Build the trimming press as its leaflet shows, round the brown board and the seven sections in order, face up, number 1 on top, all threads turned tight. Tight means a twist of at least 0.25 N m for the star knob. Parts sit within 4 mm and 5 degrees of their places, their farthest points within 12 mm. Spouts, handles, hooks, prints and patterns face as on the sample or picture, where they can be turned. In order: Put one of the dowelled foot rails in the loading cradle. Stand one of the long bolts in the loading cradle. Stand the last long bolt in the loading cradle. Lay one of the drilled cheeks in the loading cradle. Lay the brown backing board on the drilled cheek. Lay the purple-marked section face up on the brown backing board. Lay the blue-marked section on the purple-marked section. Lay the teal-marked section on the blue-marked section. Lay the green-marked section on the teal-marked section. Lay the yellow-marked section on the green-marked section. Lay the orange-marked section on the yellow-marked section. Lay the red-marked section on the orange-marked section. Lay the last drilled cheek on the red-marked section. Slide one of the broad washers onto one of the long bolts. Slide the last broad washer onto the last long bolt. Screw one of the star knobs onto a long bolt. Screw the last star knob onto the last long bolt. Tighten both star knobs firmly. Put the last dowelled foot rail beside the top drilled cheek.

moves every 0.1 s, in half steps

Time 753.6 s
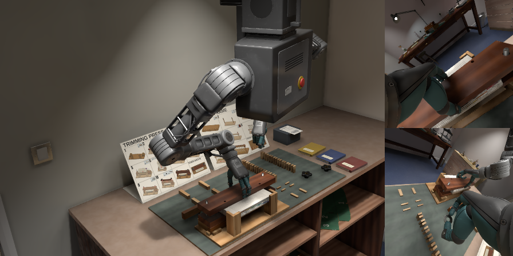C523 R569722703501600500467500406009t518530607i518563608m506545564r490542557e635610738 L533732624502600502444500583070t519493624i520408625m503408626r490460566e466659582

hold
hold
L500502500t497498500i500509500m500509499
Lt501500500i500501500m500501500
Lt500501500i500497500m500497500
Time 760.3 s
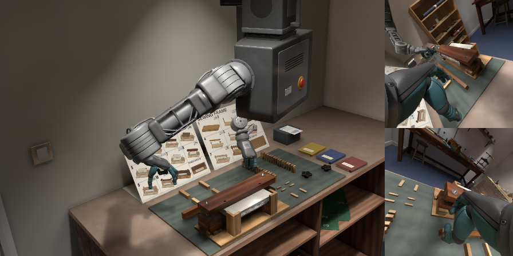C523 R553735674500600500526499404014t517526607i517567608m506544574r490540565e608644736 L456716618500600500405500470086t515504624i523403626m506402625r490460566e452631536

R435560607500492500500
R438558602
R451550579
R468538553
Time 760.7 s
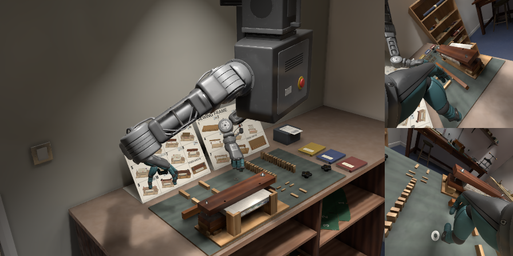C523 R539749696501600499531499405014t517526607i517567608m506544574r490540566e597649734 L456716618500600500405500470086t515504624i523403626m506402625r490460566e452631536

R485522526
R495510511
hold
R500502500
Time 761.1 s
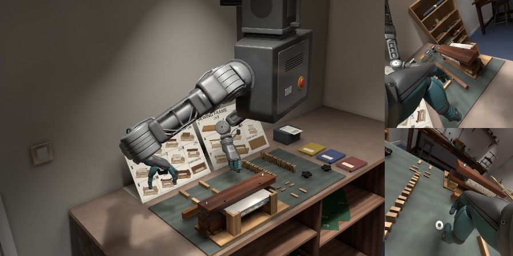C523 R537752700501600500531499405014t517526607i517567608m506544574r490540566e595650733 L456716618500600500405501470086t515504624i523403626m506402625r490460566e452631536

hold
hold
R502518500
R502536500e485512490
R502542498500498500500e481514486
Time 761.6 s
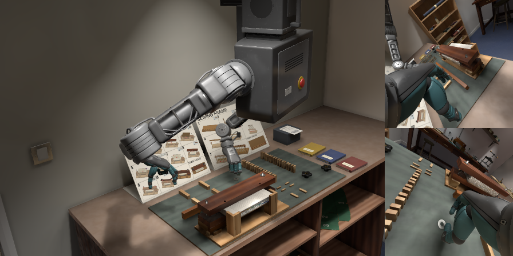C523 R537757700501600500531499405014t517526607i517567608m506544574r490540566e593651731 L456716618501600500405501470086t515504624i523403626m506402625r490460566e452631536

R500536500
R502532500
R502530500
R500526500
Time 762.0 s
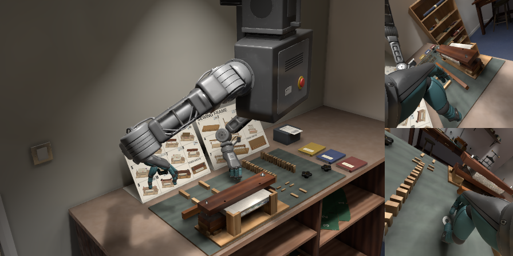C523 R537762700501600500532499405014t517526607i517567608m506544574r490540566e590654728 L456716618501600500405501470086t515504624i523403626m506402625r490460566e452631536

R500524500
hold
R500506500
R502504500502500500500
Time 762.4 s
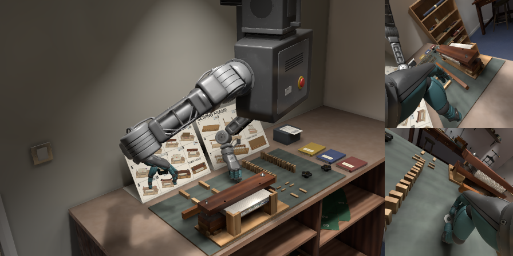C523 R537765700501600499532499405014t517526606i518567607m506544574r490540566e589656727 L456716618501600500405501470086t515504624i523403626m506402625r490460566e452631536

hold
hold
Rt501505500i500496501
hold
Ri500496501
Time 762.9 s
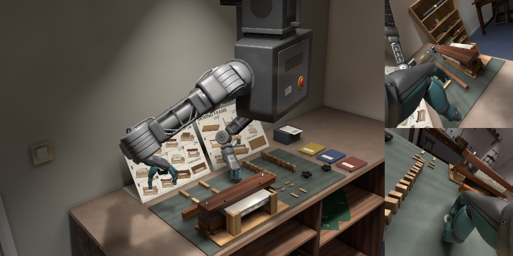C523 R537765700500600500532500405011t517529606i518565607m506544574r490540566e589656727 L456716618501600500405501470086t515504624i523403626m506402625r490460566e452631536

Ri500496501
Rt500499500i500499500
Rt500501499i501497499m500500498r500500497
Rm500500497
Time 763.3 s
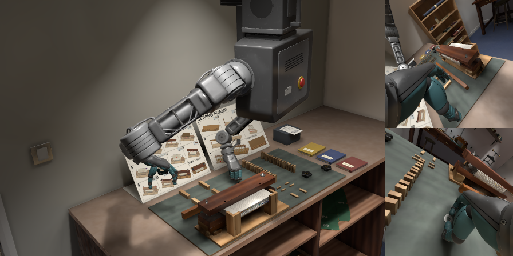C523 R537765699501600500532500405009t518530606i518564607m506544573r490540566e589656727 L456716618501600500405501470086t515504624i523403626m506402625r490460566e452631536

R502496502t500503499i500496499m500500497r500500497
R502486502m500500497r500500497
R500476500m500500497
R495470491500502500500t500504499i501496499m500500497r500500497
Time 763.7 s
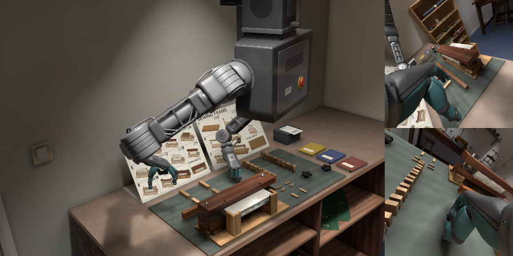C523 R537763700501600500532500405009t518530607i518563607m506544569r490540561e590655728 L456716618501600500405501470086t515504624i523403626m506402625r490460566e452631536

R486456466
R477440439500504500500t500504498m500500497r500501498
R468428414500506500500t500503498i500497499e497486512
R461426399498506500500m500500499r500502499e485492506
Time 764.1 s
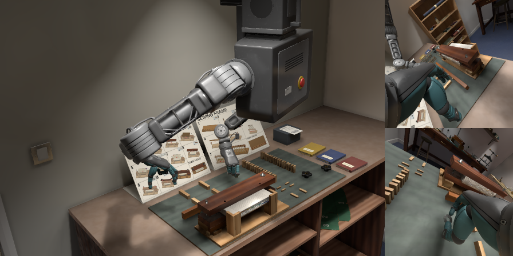C523 R533751689500600501529501404009t518530607i518563608m506544566r490541559e592652731 L456716618501600500405501470086t515504624i523403626m506402625r490460566e452631536

R458428391498506500500m500500501r500501500
R457434386t500502499r500500501
R455440382500504500500
R453444380500506500500m500500501
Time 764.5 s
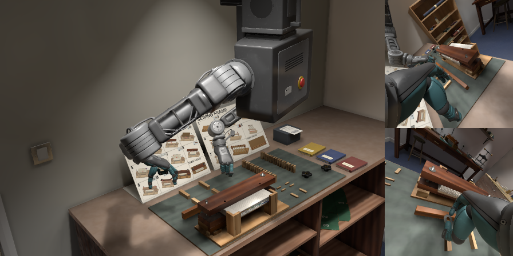C523 R524738666500600501526500403009t518530607i518563608m506544567r490542559e585654729 L456716618501600500405501470086t515504624i523403626m506402625r490460566e452631536

R454450378500506500500r500500501
R454456378498506500500
R452462376498506502500e427524449
R452466376
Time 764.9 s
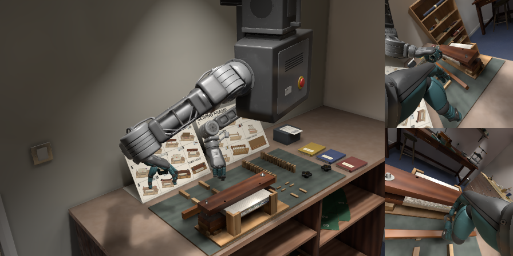C523 R516729644501600500522500403009t518530607i518563608m506544567r490542560e572659720 L456716618500600500405500470086t515504624i523403626m506402625r490460566e452631536

R452474374500504500500
R452482372500506500500
R454492374500508500500
R455502382500506500500
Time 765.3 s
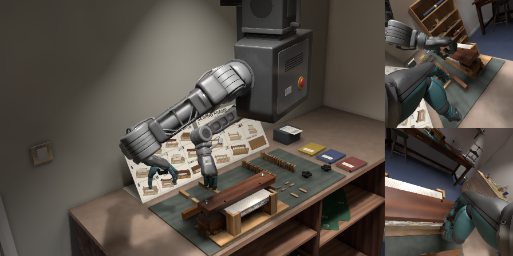C523 R506724619500600501519501402009t518530607i518563608m506544567r490542560e557663703 L456716618500600500405500470086t515504624i523403626m506402625r490460566e452631536

R466512412500506500500
R476516443i501496498
R491514475500504502500t500503499r500500499
R495506487t500502499i501497498
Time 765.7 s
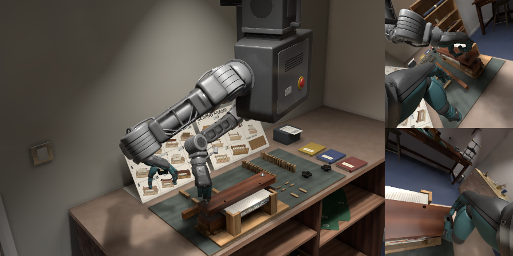C523 R500727602501600501515501401009t518530607i518563608m506544567r490542560e551665691 L456716618501600500405501470086t515504624i523403626m506402625r490460566e452631536

hold
Rr500500501
Ri500497499
hold
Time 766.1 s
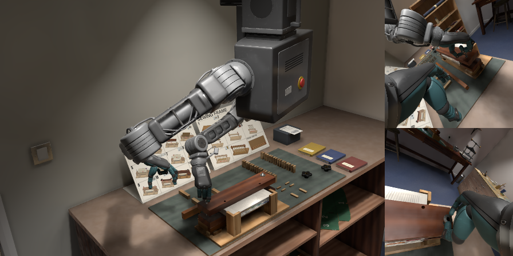C523 R499727601500600501514501401009t518530607i518563608m506544567r490542560e551665691 L456716618501600500405501470086t515504624i523403626m506402625r490460566e452631536

hold
R496506502
R494510501
R494510501
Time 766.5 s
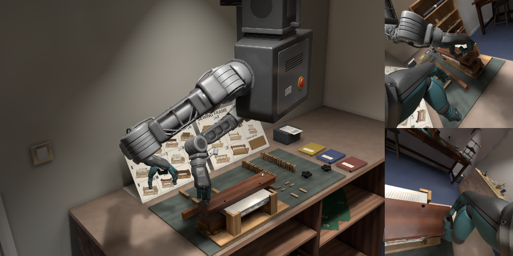C523 R499728602500600501514501401009t518530607i518563608m506544567r490542561e551665690 L456716618501600500405501470086t515504624i523403626m506402625r490460566e452631536

R498508500
R500506500
R500506500
R500508500
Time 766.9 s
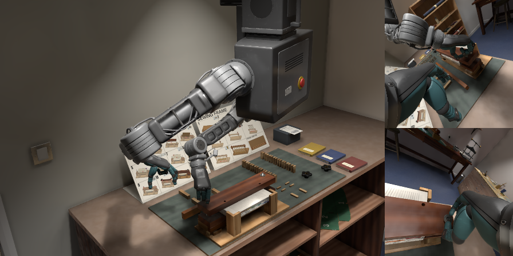C523 R498729602500600501514501401009t518530607i518563608m506544567r490542561e551665690 L456716618501600500405501470086t515504624i523403626m506402625r490460566e452631536

R500510500
hold
hold
hold
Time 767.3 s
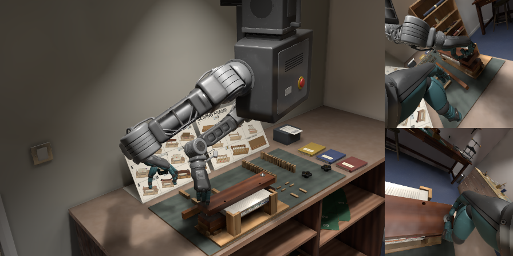C523 R498731601500600501514501401009t518530607i518563608m506544567r490542561e551665689 L456716618501600500405501470086t515504624i523403626m506402625r490460566e452631536

R500506502
R500512502
R502512500r500500499
hold
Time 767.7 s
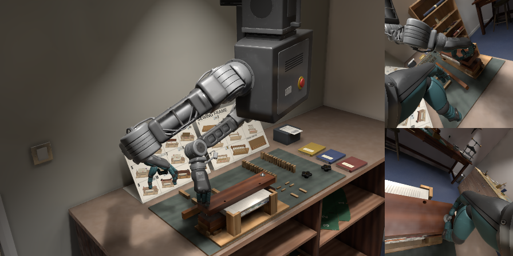C523 R499732601500600501514501401009t517530607i518563608m506544567r490542560e551666689 L456716618501600500405501470086t515504624i523403626m506402625r490460566e452631536

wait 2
Rt500501499i500498499
Rt501500500i500499500
Rt500498500i500502500
Rt500496501i500504500
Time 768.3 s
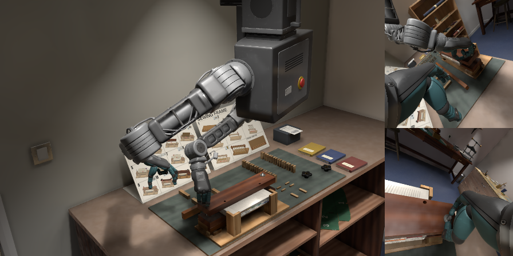C523 R499732602500600501514501401009t518530607i518563608m506544567r490542560e551666689 L456716618501600500405501470086t515504624i523403626m506402625r490460566e452631536

Rt499497500
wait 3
Ri499500500
hold
hold
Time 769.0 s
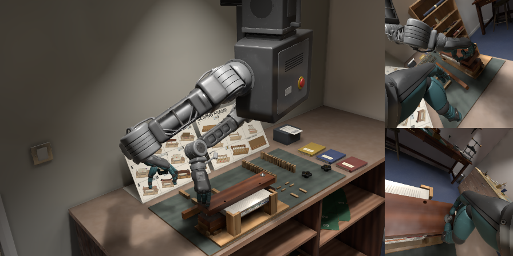C523 R499732602500600501514501401014t517526607i517567608m506544567r490542560e551666689 L456716618501600500405501470086t515504624i523403626m506402625r490460566e452631536

R500478500t499489502i499512501m500500503r500499503
R502458502500496500500t498484510i497520514m500500505r500499504
R515460514500484500500t499478516i498527518m500500505r500499505
R535478526500472500500t502478514
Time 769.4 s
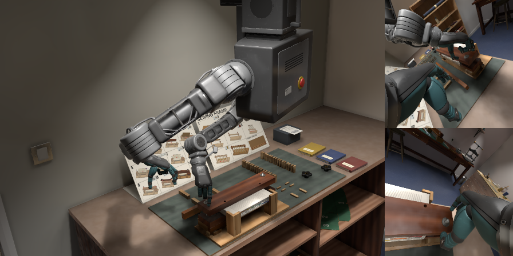C523 R501726603500600501521501402048t516506621i514594625m506544572r490540564e550665692 L456716618500600500405501470086t515504624i523403626m506402625r490460566e452631536

R565492548500462500500t501485507m500500502r500500502
R589496567500456498500t499494502i501503500
R602500578500456498500t498498500m500500501e540486575
R606502580498458498500e546482576
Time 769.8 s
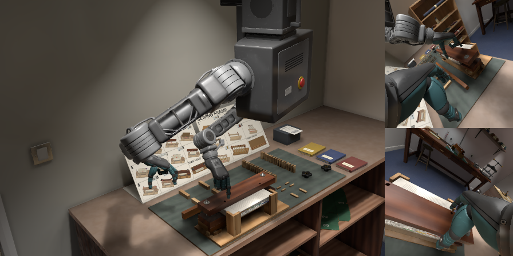C523 R516725615499600501546501411060t515496625i515599626m506544574r490540565e556663703 L456716618501600500405501470086t515504624i523403626m506402625r490460566e452631536

R608506581500460498500
R608508581500462498500t500499500
R606508579500464500500
R608510581500464498500
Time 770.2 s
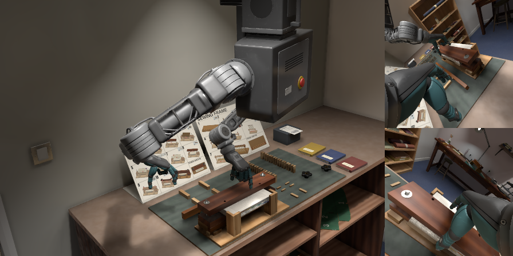C523 R540727633499600500570500429062t515494625i515599626m506544574r490540566e568659718 L456716618501600500405501470086t515504624i523403626m506402625r490460566e452631536

R608510579500466498500
R606510580500468498500
R606510580500470498500
R606512580500470498500
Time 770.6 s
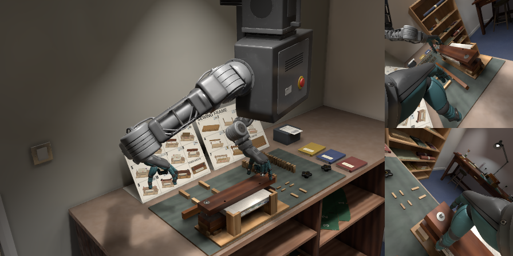C523 R562729650500600499584499446063t515494625i515600625m506544574r490540566e582652729 L456716618501600500405501470086t515504624i523403626m506402625r490460566e452631536

R606512579500472500500
R606514580502474500500
R608514581502476500500e575448535
R606514579500478498500
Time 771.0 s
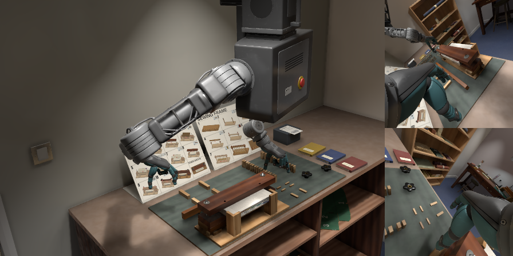C523 R584732666500600500593500462062t515494625i515600625m506544574r490540566e598643737 L456716618501600500405501470086t515504624i523403626m506402625r490460566e452631536

R604514580500482498500
R606514579500486498500
R606516579500492500500
R606518579500496500500
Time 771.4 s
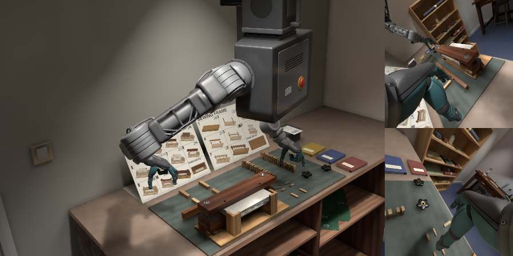C523 R602734680501600499595499470062t515494625i515599625m506544574r490540566e616630741 L456716618501600500405501470086t515504624i523403626m506402625r490460566e452631536

R602520578
R595522571
R572522555
R548520536
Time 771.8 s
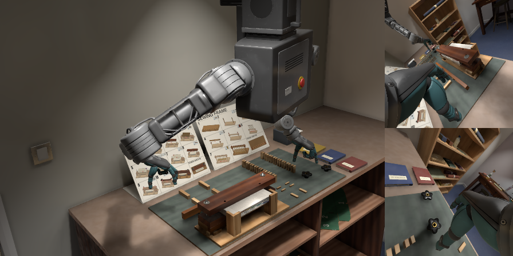C523 R622739695501600499596499471062t515494625i515599625m506544574r490540566e629619739 L456716618501600500405501470086t515504624i523403626m506402625r490460566e452631536

R522512519
R509506507
hold
R500500500
hold
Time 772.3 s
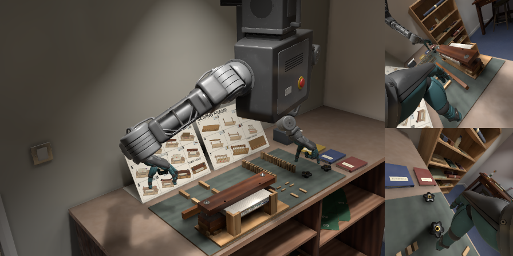C523 R624740697501600499596499471062t515494625i515599625m506544574r490540566e630619739 L456716618501600500405501470086t515504624i523403626m506402625r490460566e452631536

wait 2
Rt500499500i501501500m500500504
Rt500497500i504503500m499505523
Rt500495499i506505499m499528544
Rt500495499i507505499m499554543
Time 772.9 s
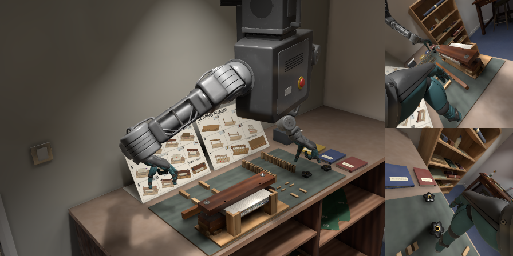C523 R624740697501600499596499471070t515491624i519603625m505550601r490540566e630619739 L456716618501600500405501470086t515504624i523403626m506402625r490460566e452631536

Rm500551525
Rm502535506
Rm501515500
hold
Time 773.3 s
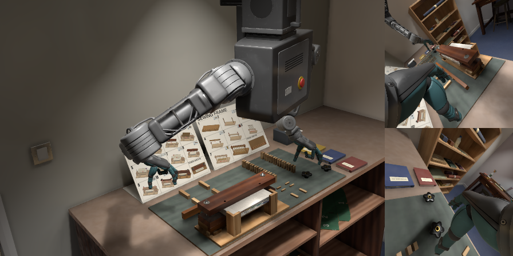C523 R624740697501600499596499471096t515488623i524606624m506602626r490540566e630619739 L456716618501600500405501470086t515504624i523403626m506402625r490460566e452631536

hold
R500506500t500510501i500495501m500494499
R500510498502502500500t500516501i500488501m500488500
R500512498t500515501i500486501m500488500
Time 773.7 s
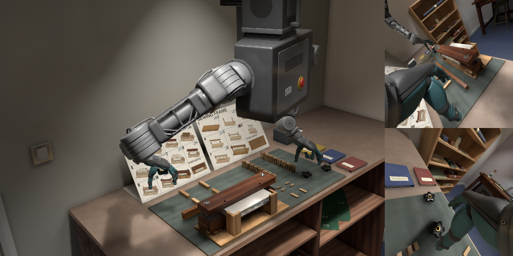C523 R624741697501600500595499470087t515497624i524599625m506599625r490540566e629619739 L456716618501600500405501470086t515504624i523403626m506402625r490460566e452631536

R500512498t500513500i500488500m500487500
R500512500500502500500t500512500i500489500m500488500
R500512498t500507500i500489500m500488500
R502512498t500505500i500496500m501495500
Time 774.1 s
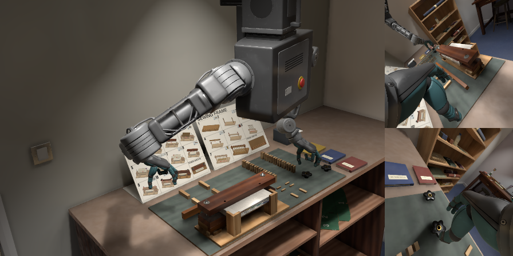C523 R624744696501600500595499469056t515512624i524583626m506583625r490540566e628621739 L456716618501600500405501470086t515504624i523403626m506402625r490460566e452631536

R500510498i500496500m501496500
R500506500t500504500i500499500m500499500
R500504500500502500500t500501500i500498500m500498500
Rt500503500i500498500m500498500
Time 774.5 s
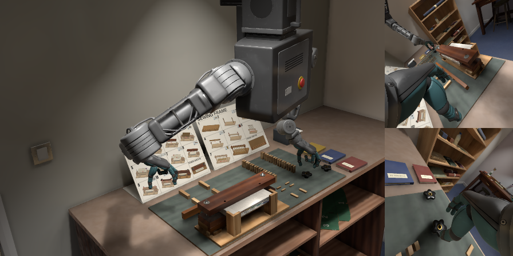C523 R624745696501600500595499469050t515515624i524580626m506580625r490540566e627622739 L456716618501600500405501470086t515504624i523403626m506402625r490460566e452631536

Rt500499500i500499500m500499500
hold
hold
R502520500
R502542498500502502500
